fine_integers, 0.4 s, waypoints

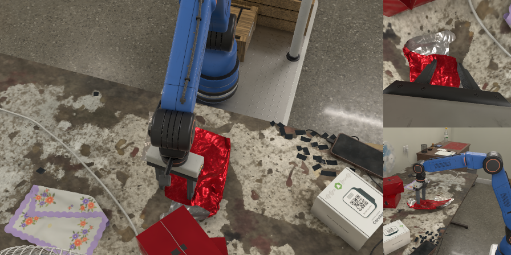R 999 28 753, 1 0 -100, -7 -100 0, 67. Camera 1545 244 1914, -53 -17 -83, -30 95 0
99878,2812,75312,-31354,1129,-172,6714

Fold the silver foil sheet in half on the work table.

99651,2927,78834,-31235,1132,-157,7073
